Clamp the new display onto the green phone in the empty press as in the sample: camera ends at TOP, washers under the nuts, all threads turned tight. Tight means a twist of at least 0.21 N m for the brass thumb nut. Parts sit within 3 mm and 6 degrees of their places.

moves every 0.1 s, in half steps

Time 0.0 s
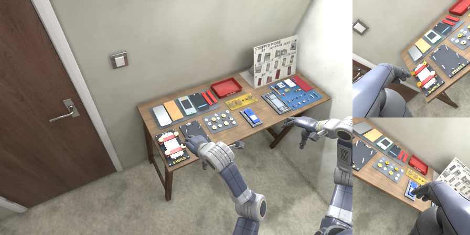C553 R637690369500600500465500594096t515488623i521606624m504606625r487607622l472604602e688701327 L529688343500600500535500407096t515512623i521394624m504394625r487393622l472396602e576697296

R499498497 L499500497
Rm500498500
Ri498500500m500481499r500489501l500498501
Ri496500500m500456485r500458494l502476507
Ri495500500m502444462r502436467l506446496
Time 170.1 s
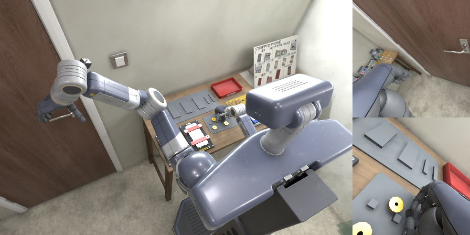C553 R579766448501600500464501593006t517532607i518561609m507544566r490541559l479540553e621738358 L413641352500600500598500482096t515512623i521394624m504394625r487393622l472396602e482645371

R493460490500494500500t501502499i501496498r500501499l500501499e516498518
R480450473500490500500i501497498m500500501r500501500l500500501e513498515
R464446454500486500500t500502499m500500502r500500501e505498509
R449458439500484500500r500500502e496500494
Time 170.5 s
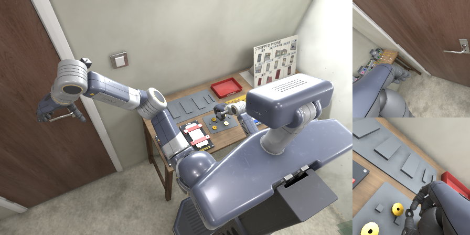C553 R574756443501600500457500590006t518531607i518561608m507544566r490542559l478540553e623738360 L413641352500600500598500482096t515512623i521394624m504394625r487393622l472396602e482645371

R441476428500484500500l501500501e490502480
R436490424499482502500e485502471
R434498423499482502500e486502469
R437500422500482500500
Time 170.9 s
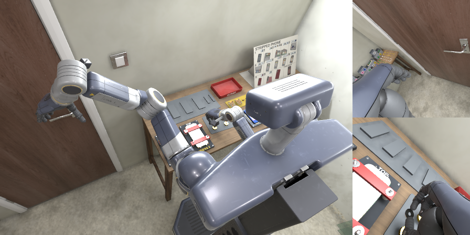C553 R562753429500600500447500585006t517531607i518561608m507544567r490542560l479540554e620738353 L412641352500600500598500482096t515512623i521394624m504394625r487393622l472396602e482645371

R439500423500484500500
R438500425499484502500
R436500424499482502500
R438502425499482502500
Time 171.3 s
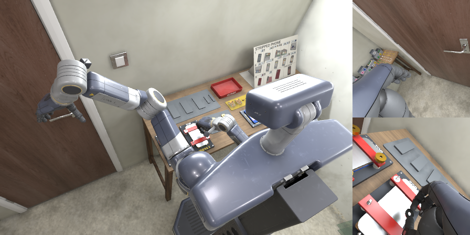C553 R546753409500600500435500576006t517531607i518561608m507544567r490542560l479540554e620738351 L412641351500600500598500482096t515512623i521394624m504394625r487393622l472396602e482645371

R444504432500484500500
R458508447500488500500
R472510465499492502500e504500529
R487506481e504500520
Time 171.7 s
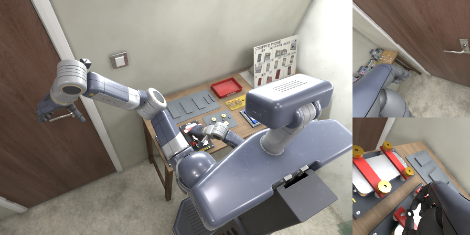C553 R535755398500600500428500569006t517531607i518561608m507544567r490542560l479540554e621738357 L412641352500600500598500482096t515512623i521394624m504394625r487393622l472396602e482645371

Re503498508
hold
hold
R504502502
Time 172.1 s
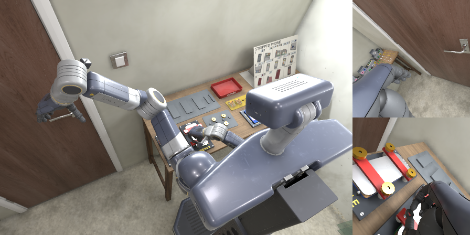C553 R535755397500600500428500569006t517531607i518561608m507544567r490542560l479540554e621738358 L412641352500600500598500482096t515512623i521394624m504394625r487393622l472396602e482645371

R504504502503500499500
R504506502
R503508499
R504514497
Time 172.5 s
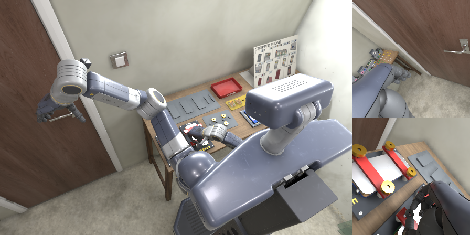C553 R535756397500600501428500569006t517531607i518561608m507544567r490542560l479540554e621738355 L412641352500600500598500482096t515512623i521394624m504394625r487393622l472396602e482645371

R504518497
R503514499
R503508499
hold
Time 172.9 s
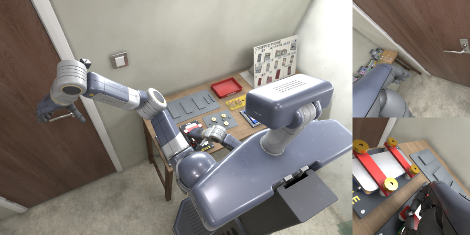C553 R535760397500600501428500569006t517531607i518561608m507544567r490542560l479540554e619738347 L412641351500600500598500482096t515512623i521394624m504394625r487393622l472396602e482645371

hold
hold
R503500499t500501499i500498499
Rt501500500i500499500
Rt500498500i500502500
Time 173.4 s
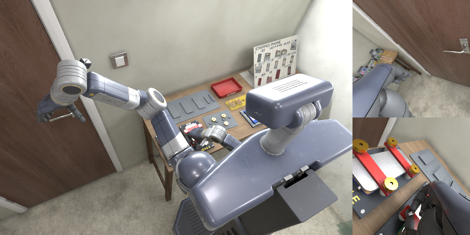C553 R535760397500600501428499569006t517531607i518561608m507544567r490542560l479540554e619738347 L412641352500600500598500482096t515512623i521394624m504394625r487393622l472396602e482645371

Rt500497500i500503500
Rt500495500i500505500
Rt500497500
Ri500504500
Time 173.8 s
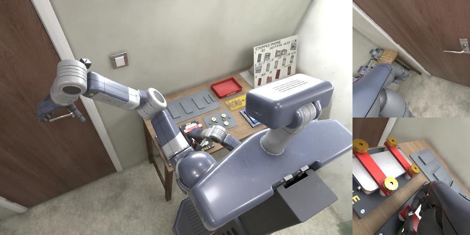C553 R535760397500600501428499569012t518527607i518565608m507544567r490542560l479540554e619738347 L412641352500600500598500482096t515512623i521394624m504394625r487393622l472396602e482645371

Ri499503500
R503498499t499498500i499503500m500500503r500500502l500500502
R503494499m500500505r500498503l500499504
R503482499m500500506r500499505l500499504
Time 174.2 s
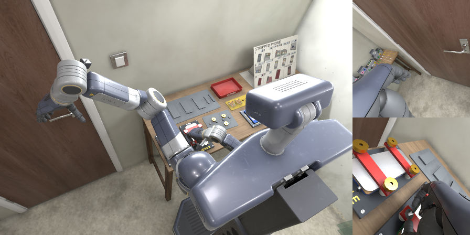C553 R535759397500600501428500569015t517526607i517568608m507544570r490541562l479540556e619738348 L412641352500600500598500482096t515512623i521394624m504394625r487393622l472396602e482645371

R503468499r500499503
R503460499r500500502
R504460500m500500501r500500501l500500501
R503470499r500500501
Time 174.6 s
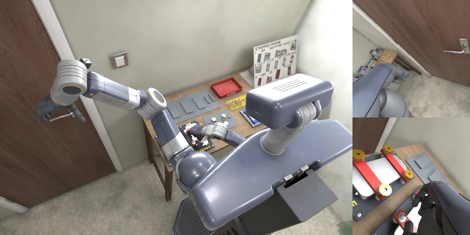C553 R535751398500600501428499569016t517525607i517569608m507544573r490540565l478539559e622738366 L412641352500600500598500482096t515512623i521394624m504394625r487393622l472396602e482645371

R501486498
hold
hold
hold
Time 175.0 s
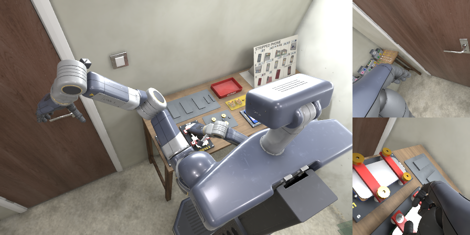C553 R535750397500600501428499569016t517525607i517569608m507544574r490540566l478539559e622737369 L412641351500600500598500482096t515512623i521394624m504394625r487393622l472396602e482645371

R504500500t501500501i500501502
Rt501495508i498508510
Rt501481516i497522516
Rt499470516i498530514
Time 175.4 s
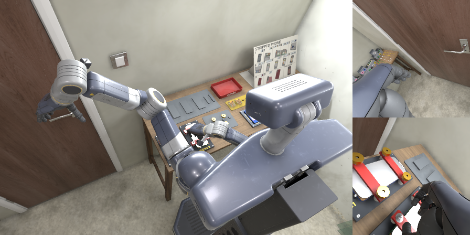C553 R535750398500600501428499569026t518519615i515578618m507544574r490540566l478539559e622737369 L412641352500600500598500482096t515512623i521394624m504394625r487393622l472396602e482645371

Rt498469508i500525506
Rt499481501
Rt499491498i501506498
Ri500504499
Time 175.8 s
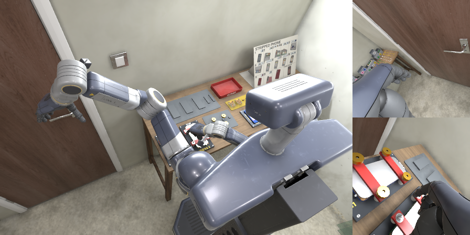C553 R535750398500600501428499569068t516490623i515603624m507544574r490540566l478539559e622737369 L412641352500600500598500482096t515512623i521394624m504394625r487393622l472396602e482645371

hold
hold
R507494503t500513502i500485502
R515490509t500518502i500488502
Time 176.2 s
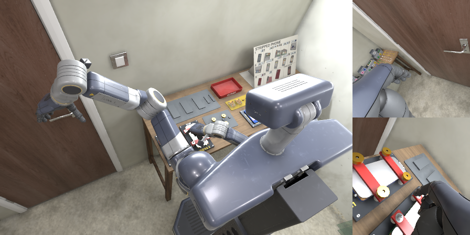C553 R535749398500600501428499569068t516490623i515603624m507544574r490540566l478539559e622737369 L412641352500600500598500482096t515512623i521394624m504394625r487393622l472396602e482645371

R523492517500498500500i500488501
R530494521500494500500t499512500i500489500
R536496528500494500500t499511500i500489500
R540496532500492500500t500513500i500489500
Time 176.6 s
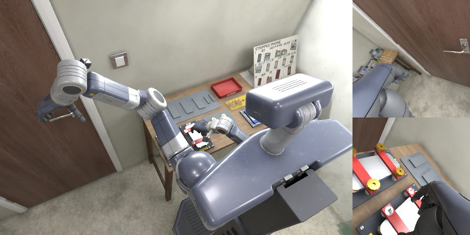C553 R541748403500600501426500567040t515509625i515585626m507544574r490540566l478539559e623738361 L412641352500600500598500482096t515512623i521394624m504394625r487393622l472396602e482645371

R546498535500490500500t500511500i500489500
R548498535500492500500t500499500i500499500
R545500536500492500500t500504499i500494499m500500499r500500499l501500499
R545500536500490500500t500502500i500495500m500500501r500500501l501500500
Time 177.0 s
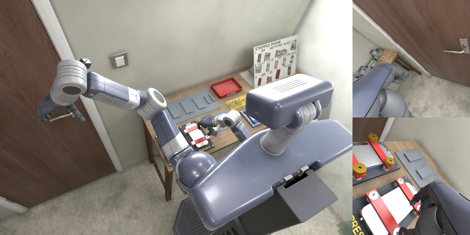C553 R551748411500600501421500562030t515516625i515578626m507544574r490540565l478539559e619738352 L412641351500600500598500482096t515512623i521394624m504394625r487393622l472396602e482645371

R547500537500490500500i500495500
R547502537500490500500t500501500m500500501r500500501
R545504536500492500500t500507499i500494499m500500498r500500498l500500499
R546506535500492500500t500501500i500499500m499500500r499500500l500500501
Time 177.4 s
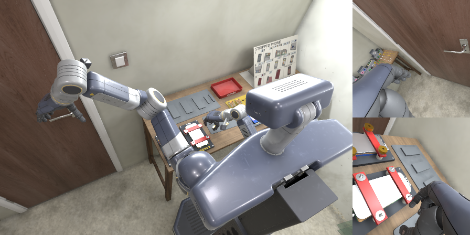C553 R560748420500600500417500556022t515521624i515573625m507544574r490540566l479539559e620738354 L413641352500600500598500482096t515512623i521394624m504394625r487393622l472396602e482645371

R544510534500492500500
R539516529500492500500m500500501r500500501l500500501
R529522522500492500500
R521524516500494500500
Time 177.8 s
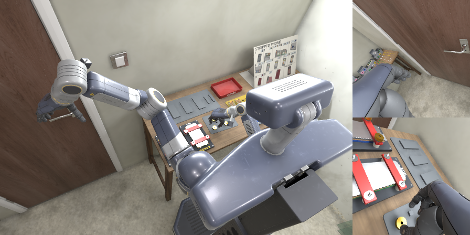C553 R568752426500600500413500550022t515521625i515572626m506544574r490540566l479539560e622738356 L413641352500600500598500482096t515512623i521394624m504394625r487393622l472396602e482645371

R514522509500496500500
R507518503500496500500
R503510499
hold
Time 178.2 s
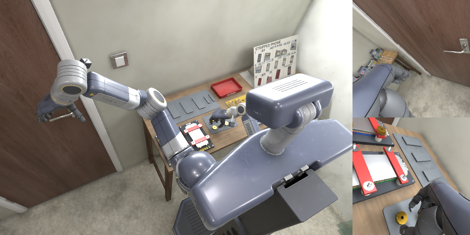C553 R570756428500600500412500548022t515521625i515573626m506544574r490540566l479539560e621738355 L413641352500600500598500482096t515512623i521394624m504394625r487393622l472396602e482645371

hold
hold
R501508498
R501516498
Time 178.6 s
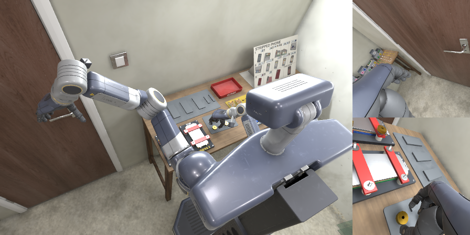C553 R570757428500600500412500548022t515521625i515573626m506544574r490540566l479539560e620738354 L413641352500600500598500482096t515512623i521394624m504394625r487393622l472396602e482645371

R502520496
R501522498
R501520498
R503516499
